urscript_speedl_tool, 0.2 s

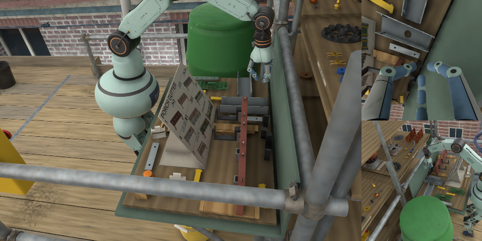R 277 656 997, 6 100 -2, 94 -7 -34, 26, tips 0 -21 147, 18 11 146, -18 10 147. Base. Camera 879, -7 65 76, 99 11 0

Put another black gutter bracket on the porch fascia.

speedl(in_tool([-0.120, 0.043, 0.190, -0.22, 0.00, 0.00]), a=5)
rq_move(209)
set_thumb([0.000, 0.000, 0.000])
set_index([0.000, 0.000, 0.000])
set_middle([0.000, 0.000, 0.000])
set_base([0.000, 0.000, 0.00])
